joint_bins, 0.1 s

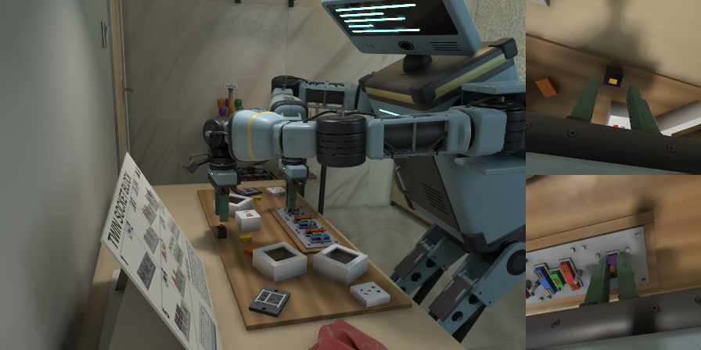R joints 122 29 -108 117 -95 74 83, 410 -91 53, 0 0 -100, 10 -99 0, 11. L joints 114 5 -92 56 87 -86 61, 616 31 76, 0 0 -100, 17 -99 0, 37. Torso joints 385. Base. Camera 685 1006 460, -17 -95 -28, -99 16 3

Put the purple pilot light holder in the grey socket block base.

128 127 127 128 127 128 128 16 128 128 128 128 128 128 128 86 128 128 128 128
